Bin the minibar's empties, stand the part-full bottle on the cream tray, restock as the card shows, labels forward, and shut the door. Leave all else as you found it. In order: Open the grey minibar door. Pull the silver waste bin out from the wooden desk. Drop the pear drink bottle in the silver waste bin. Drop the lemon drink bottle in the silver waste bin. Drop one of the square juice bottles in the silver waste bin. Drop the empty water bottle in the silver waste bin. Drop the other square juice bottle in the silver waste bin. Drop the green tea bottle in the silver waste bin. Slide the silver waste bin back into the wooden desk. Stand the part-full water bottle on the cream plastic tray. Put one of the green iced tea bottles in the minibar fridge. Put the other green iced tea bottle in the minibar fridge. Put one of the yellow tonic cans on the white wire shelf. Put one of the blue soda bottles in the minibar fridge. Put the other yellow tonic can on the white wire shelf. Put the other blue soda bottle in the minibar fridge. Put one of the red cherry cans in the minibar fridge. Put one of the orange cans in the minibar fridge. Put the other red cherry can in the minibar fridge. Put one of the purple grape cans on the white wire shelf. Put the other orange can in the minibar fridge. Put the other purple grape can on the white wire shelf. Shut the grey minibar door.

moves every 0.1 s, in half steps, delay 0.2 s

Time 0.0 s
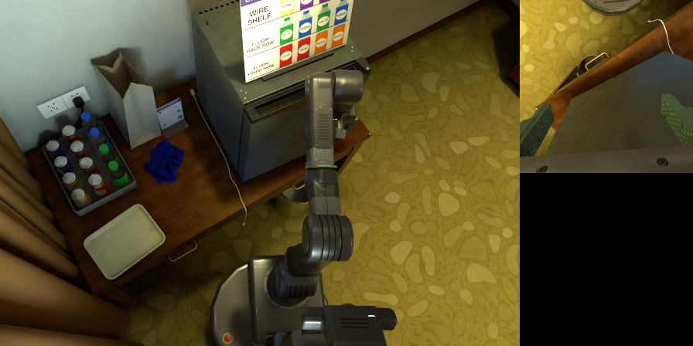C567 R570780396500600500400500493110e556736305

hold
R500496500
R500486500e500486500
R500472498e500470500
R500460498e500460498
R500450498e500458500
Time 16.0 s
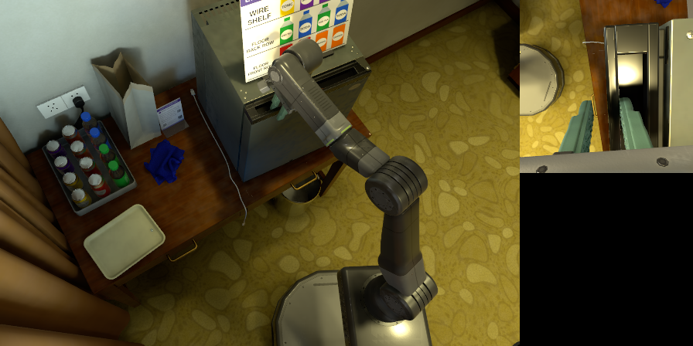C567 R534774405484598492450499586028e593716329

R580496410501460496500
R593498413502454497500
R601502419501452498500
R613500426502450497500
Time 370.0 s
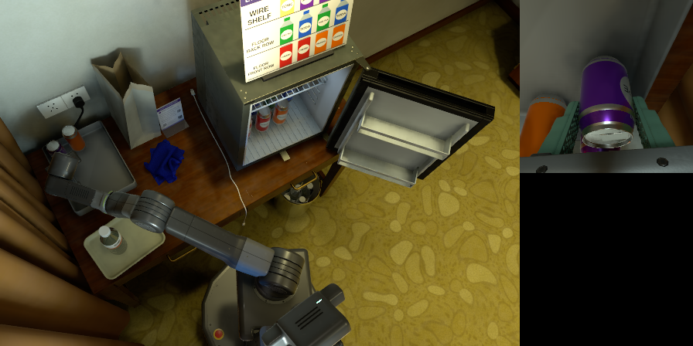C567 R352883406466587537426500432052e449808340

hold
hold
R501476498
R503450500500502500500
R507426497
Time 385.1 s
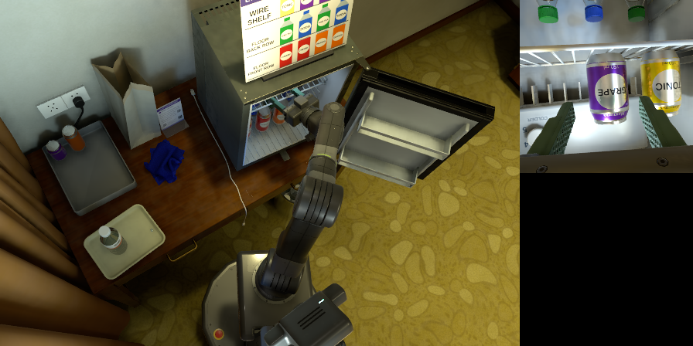C567 R545808442440529574422500437065e553736325

R537524428485496490500
R492540421478494482500
R449556417470492474500
R422566413464490467500
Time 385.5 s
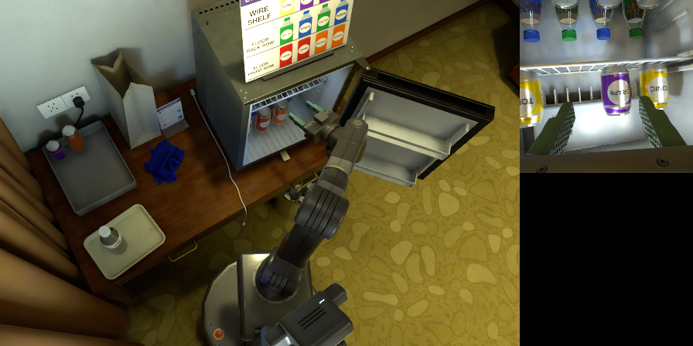C567 R556811427440537571424500435065e551735317

R410566412465490466500
R407560417467490467500
R404548427469492468500
R401538439472494473500
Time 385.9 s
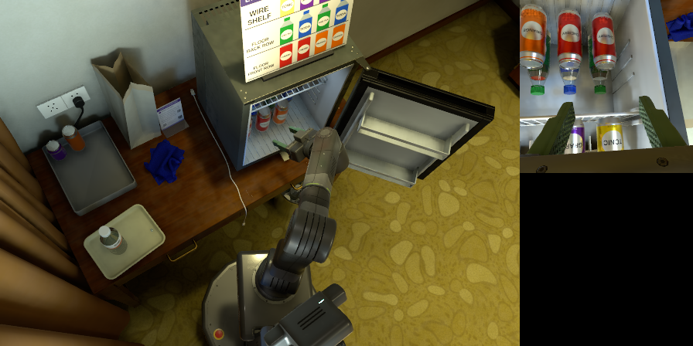C567 R540825408448566554428500430065e545735300

R395526450477494477500
R390516458481496479500
R383506468483498483500
R375498475485498487500
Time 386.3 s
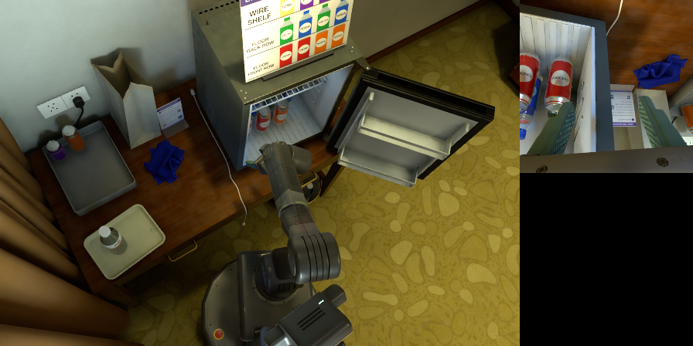C567 R517833396461584537432501427065e550735295

R371492482486498488500
R370486486490500490500
R369484491491500491500
R369482491490500493500
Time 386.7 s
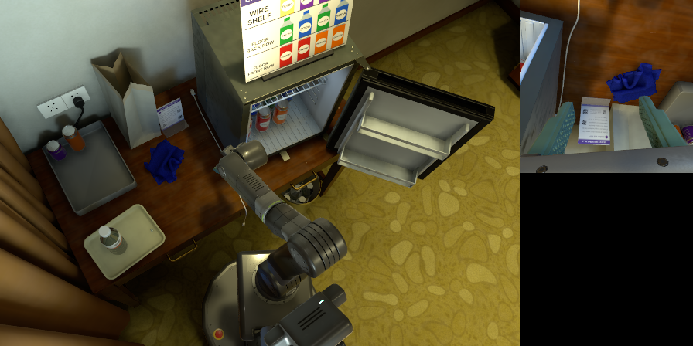C567 R490832391470591528433501426065e547735305

R368482492489502492500
R370484493490502493500
R369488498492502494500
R370494501495504497500
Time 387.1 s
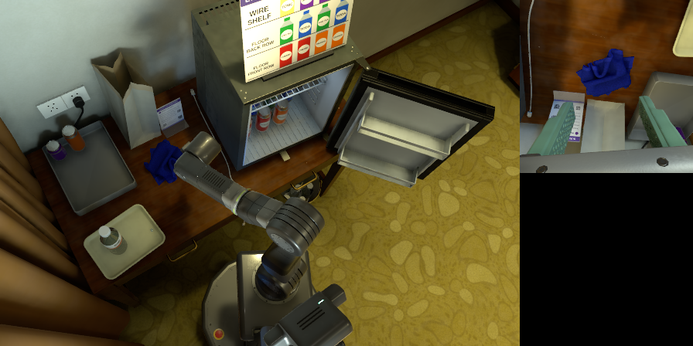C567 R462828389477595522432501427065e531736316

R368502507499506502500
R369508512504508505500
R371518519509512509500
R374526526512514514500
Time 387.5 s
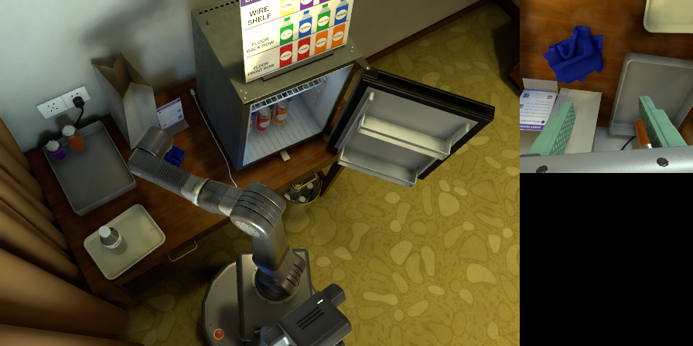C567 R433827390480596521429501429065e511742324

R376534532516518516500
R381542540522520518500
R382548546525522520500
R386552549528522522500
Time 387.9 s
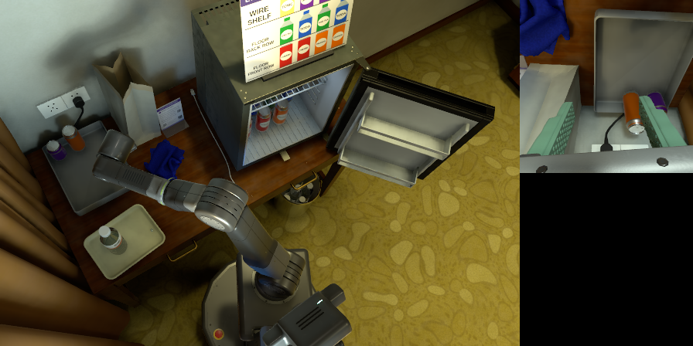C567 R405834396475591533421501438065e490753329

R388554551531522522500
R391554550532524520500
R400554554528520515500
R417558559524516512500
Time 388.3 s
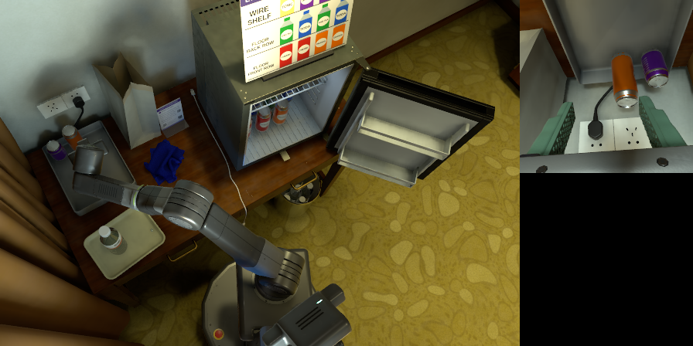C567 R379845406471578556412501453065e470771333

R445552557514510508500
R471542548507504505500
R491522533
hold
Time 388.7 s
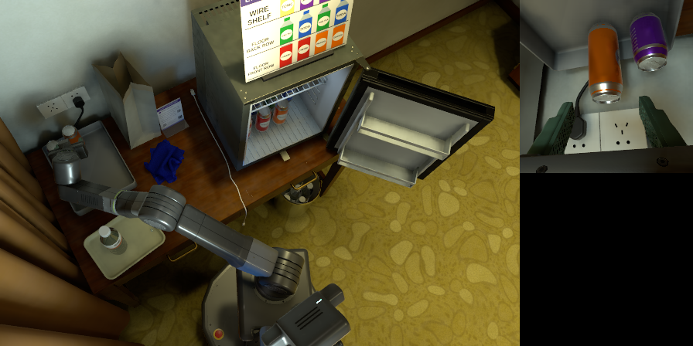C567 R363857417472568568407500462065e457791338

R503498502
hold
hold
hold
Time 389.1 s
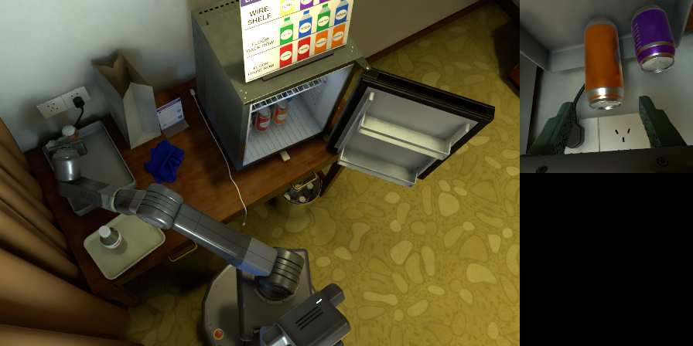C567 R362860420472567569407500462065e456792339

hold
R504496501
hold
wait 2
R496514517
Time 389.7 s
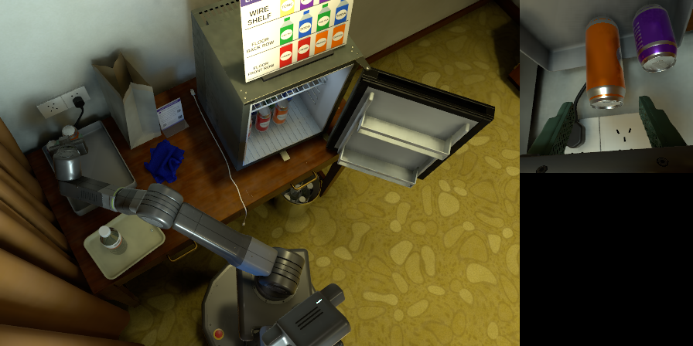C567 R363860420472567569407500462065e456792340

R488530534
R485544546
R482542546
R485538538
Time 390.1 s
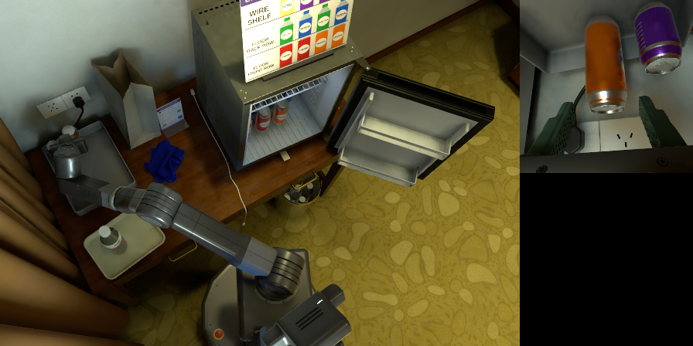C567 R361864425472567569407500462065e453800343

R491528530
R496514517
hold
hold
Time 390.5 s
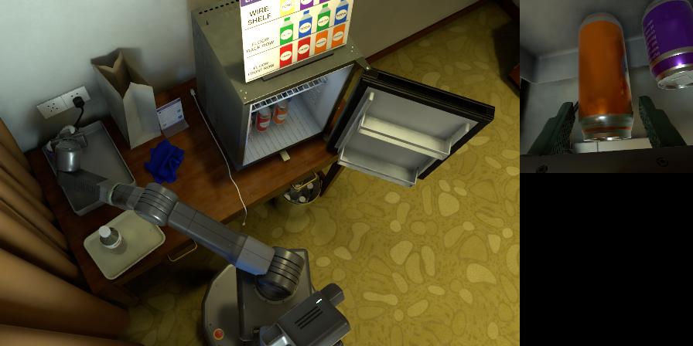C567 R358872433472567569407500462065e451812347

hold
hold
hold
R503498500500500500481
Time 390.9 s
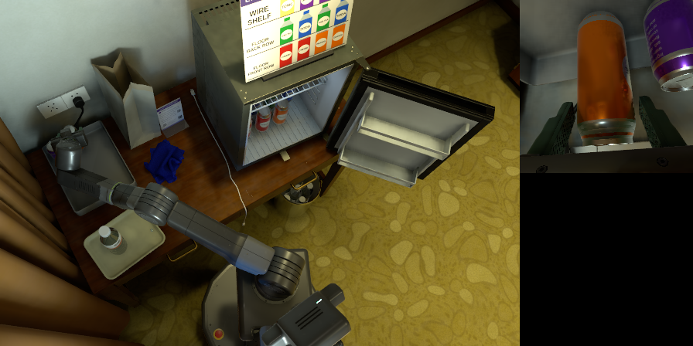C567 R357872433472567569407500462065e450812347

hold
hold
hold
hold
hold
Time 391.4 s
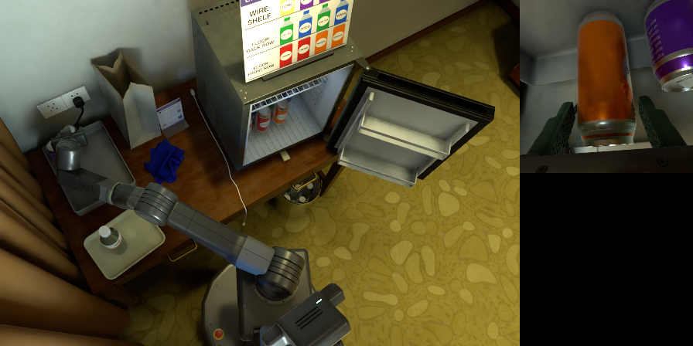C567 R357872434472567569407500462052e450812347

hold
R502496497500500500493
R502496497500500500504
hold
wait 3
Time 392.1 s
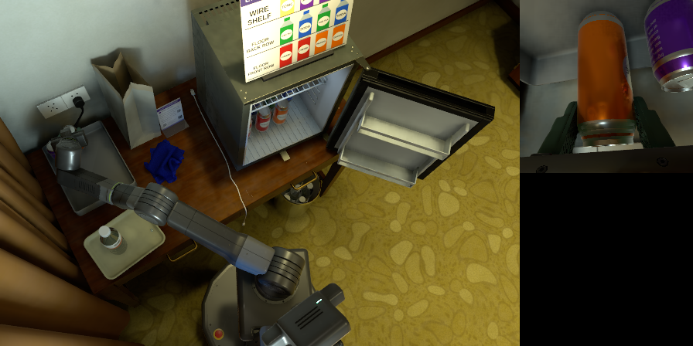C567 R357872434472567569407500462052e450812347

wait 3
R502496497
hold
hold
R502474497
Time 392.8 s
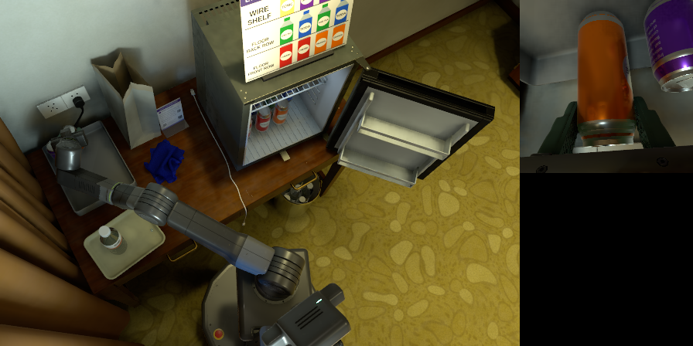C567 R357872433472567569407500462052e450812347

R502448497
R506422495502498501500
R511410488500494500500
R529408469500486500500
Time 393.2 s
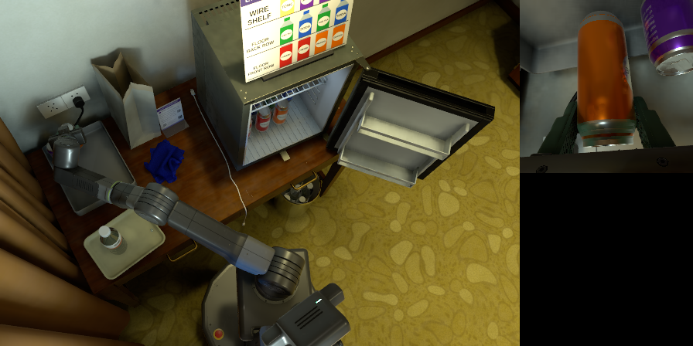C567 R358863433472567569408500462052e452807346

R549414449498478499500
R566414434498472499500
R576418431498466499500
R587424437498460499500
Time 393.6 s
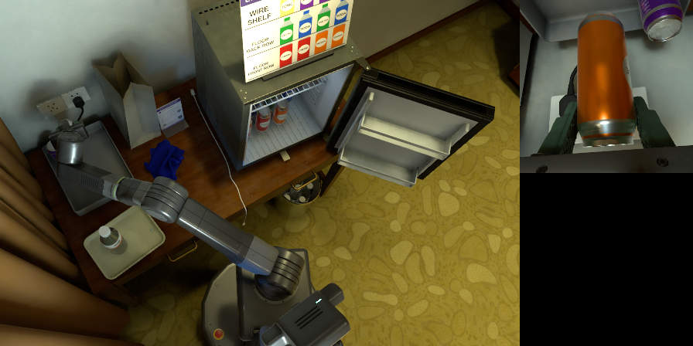C567 R366845424462567563415500448052e464780341

R598432445498454499500
R605444452498454499500
R609458460498456499500
R615474462500462500500
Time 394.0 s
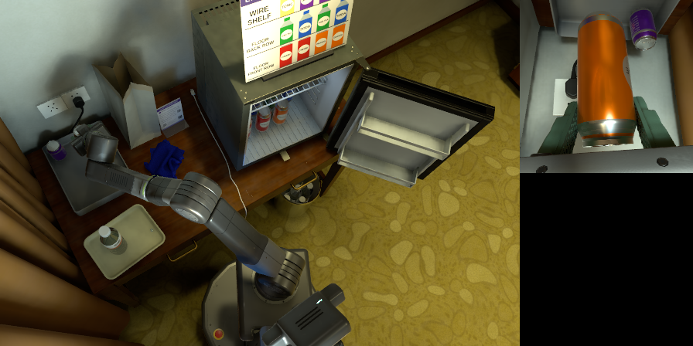C567 R387831411444568547436500424052e488755334

R620484462500470500500
R624494460500478500500
R625502459500482500500
R627508460500484500500
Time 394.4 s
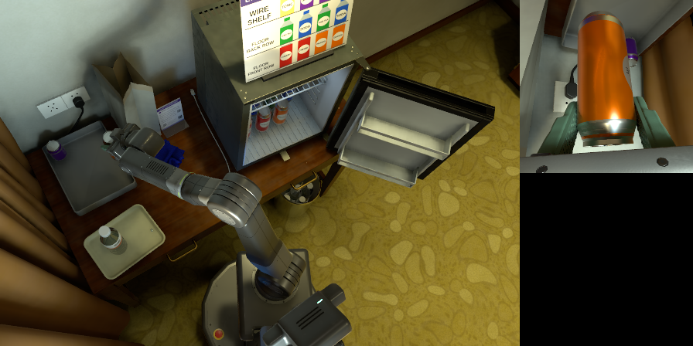C567 R412827403434568533455500411052e511743328

R627510460500486500500
R627512460500488500500
R627512460500488500500
R625512459500488500500
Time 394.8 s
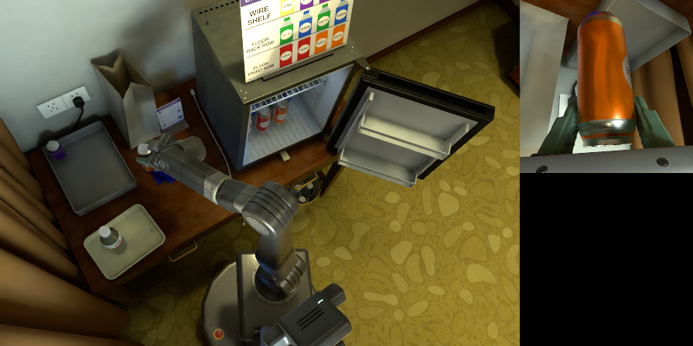C567 R439829394431567527464500407052e530737319

R625514459498488499500
R625514462498490499500
R625514462500488500500
R626516467500486500500
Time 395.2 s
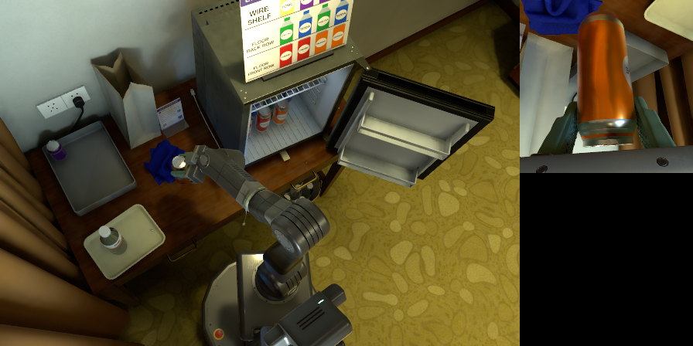C567 R466832385429567521472500404052e544735308

R627520477500482500500
R626526491500478500500
R625532503500472500500
R620538521500466500500
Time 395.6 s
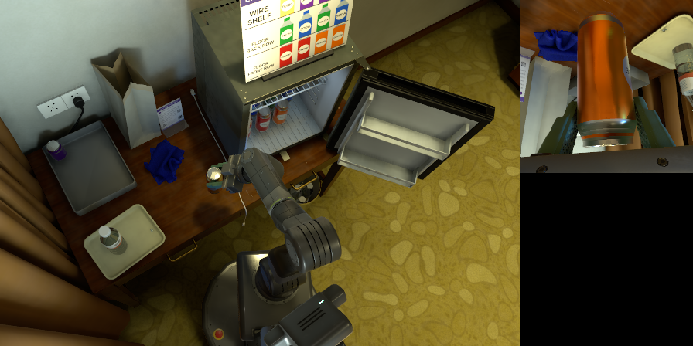C567 R494837379427567512485501401052e547735303

R614544539500460500500
R605548560497456500500
R596552573497452500500
R589554578500450500500
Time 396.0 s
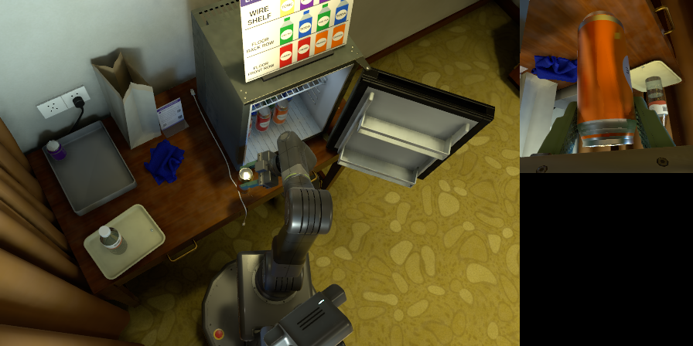C567 R518846386426567491513500401052e547737330

R585556580502452501500
R573558569500460500500
R557560555500468500500
R533562533500480500500
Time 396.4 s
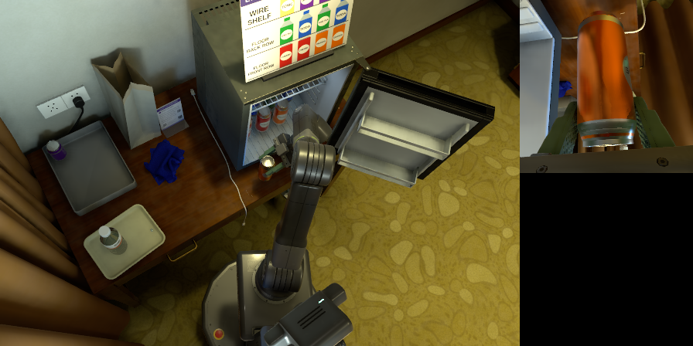C567 R536858402434567466546500411052e553750361

R514564515500492500500
R503550502
R501530498
R501512498
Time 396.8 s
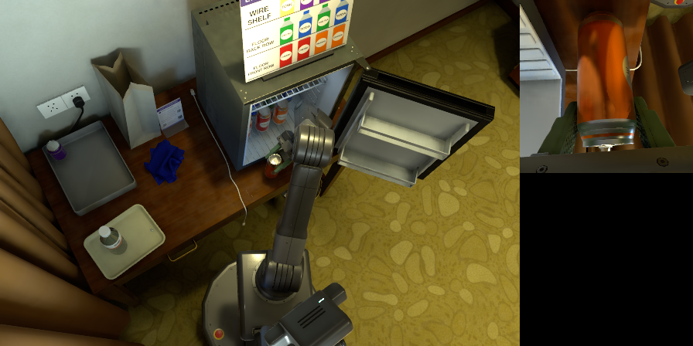C567 R541871407437567460553500416052e556759374

R500502500
hold
hold
hold
hold
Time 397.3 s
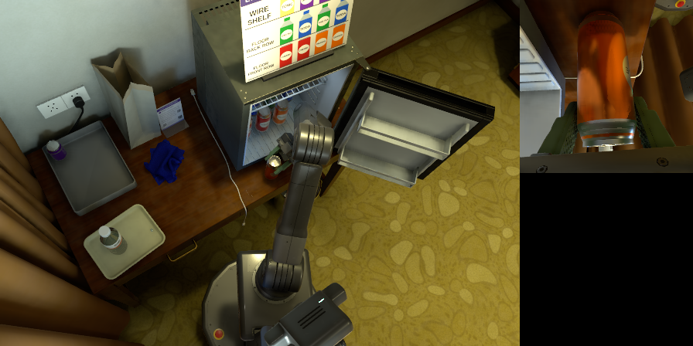C567 R541873407437567460553500415052e556760375

R498500499
R497500498
hold
R498498499
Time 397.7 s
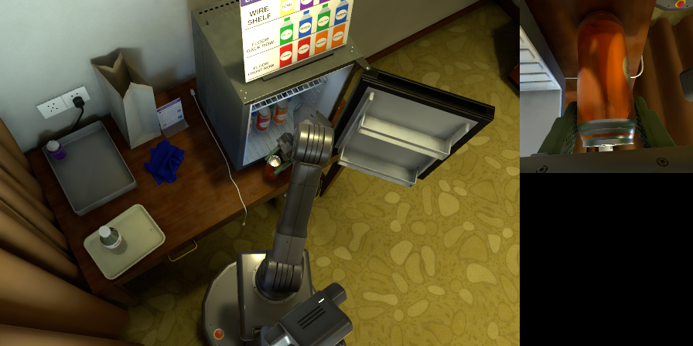C567 R541873407437567460553500415052e556760375

hold
hold
R500498497500500500516
hold
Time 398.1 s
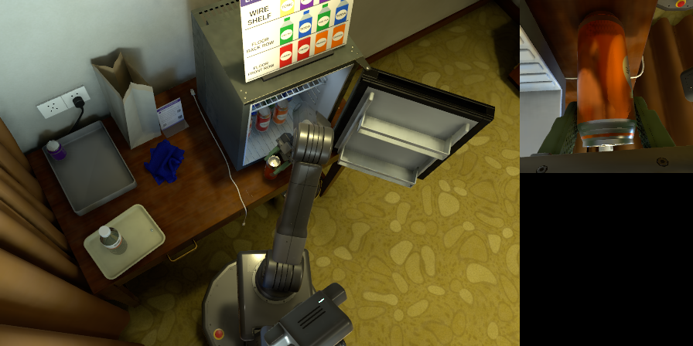C567 R540873407437567460553500415052e556760375

hold
R500498500
hold
hold
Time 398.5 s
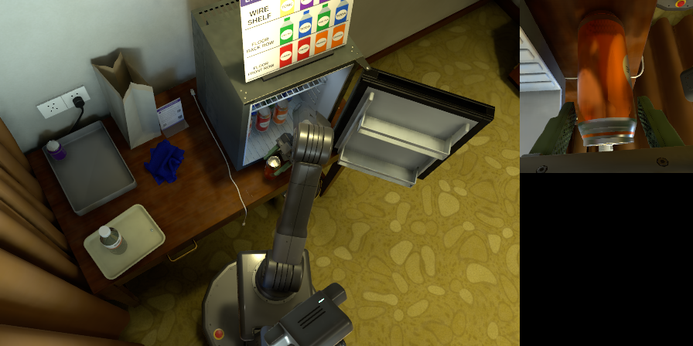C567 R540873407437567460553500415068e556760375

hold
hold
R498498499500514500500
R498498499499530502500
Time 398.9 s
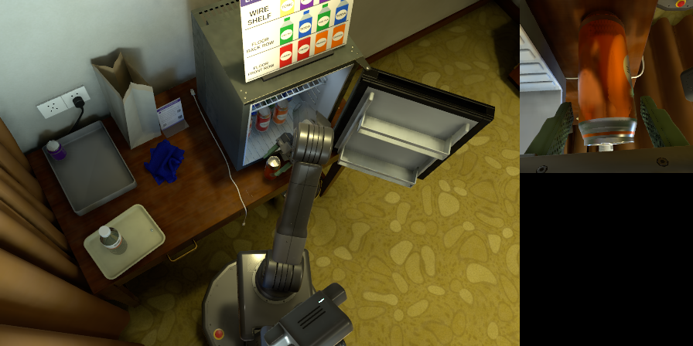C567 R540873407437567460553500415068e556760375

R497498500499548504500
R496500502498560506500
R497498505500566507500
R498498506500568507500
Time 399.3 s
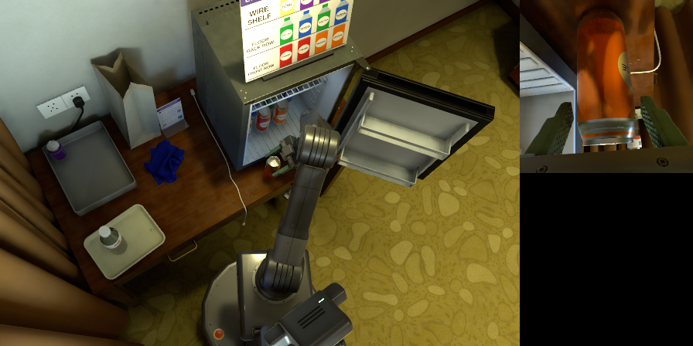C567 R540873407426564482523500403068e560757370

R500498507500568507500
R500498507503570507500
R501498506503570507500
R504498505503568507500
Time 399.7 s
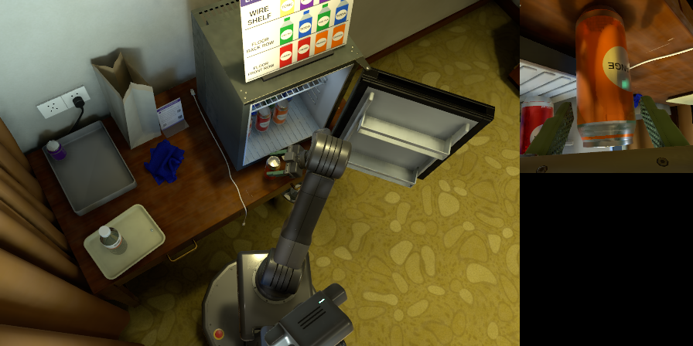C567 R539873409423560523471500404068e565752361

R503498507504568505500
R504498505507568505500
R505498503507564505500
R505498503505558503500
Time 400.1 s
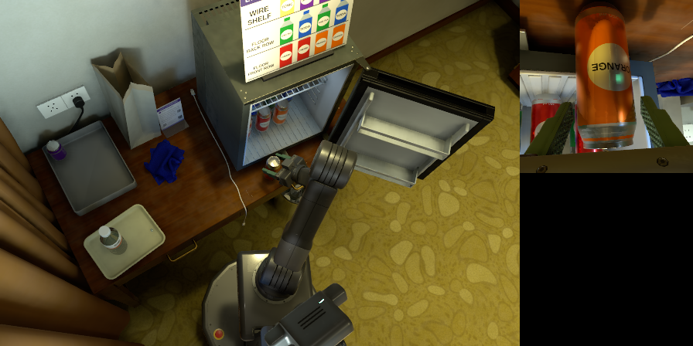C567 R540873411443556560428500431068e565748355

R503498502503546502500
R504498501503532502500
R503498500502516501500
hold
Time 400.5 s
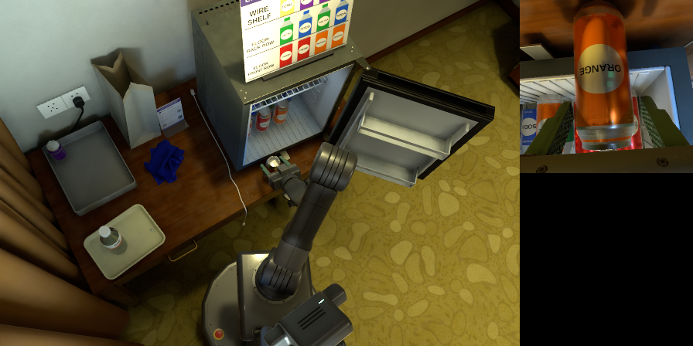C567 R541873411466553578408500460068e565748354

hold
hold
R500498500502500501478
hold
R498500499
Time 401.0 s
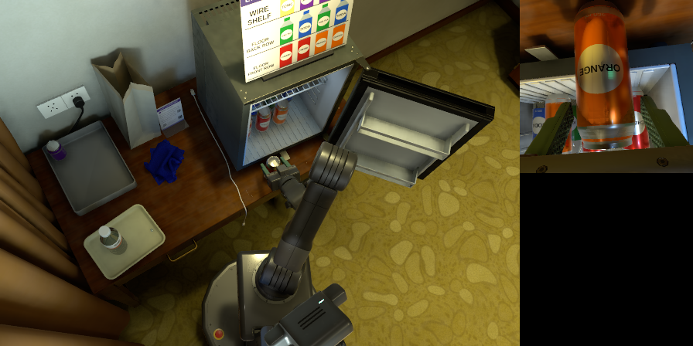C567 R541873411468553579408500462068e565748354

hold
hold
hold
hold
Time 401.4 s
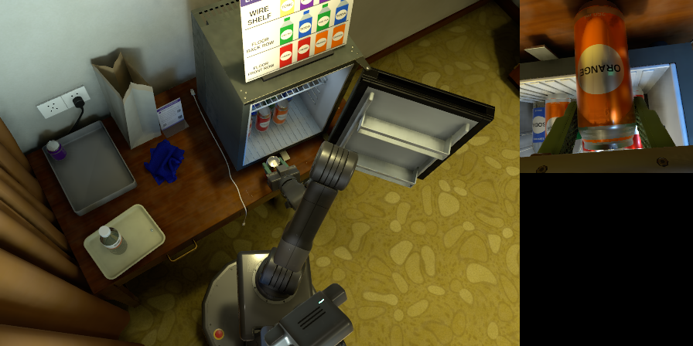C567 R541873411468553579408500462052e566748355

R500498500500500500493
R500498500500500500504
hold
hold
hold
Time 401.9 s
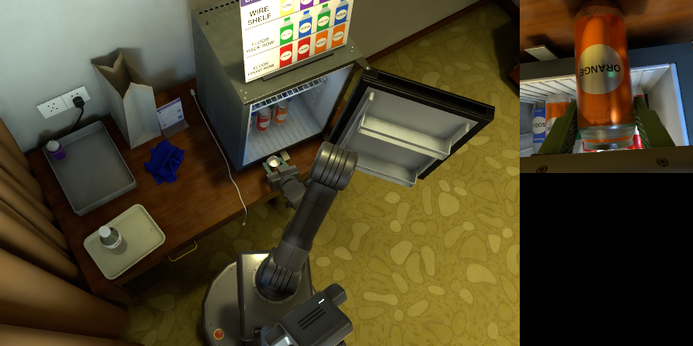C567 R541873411468553579408500462052e565748355

hold
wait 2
R500472497
R504448501
R520446514
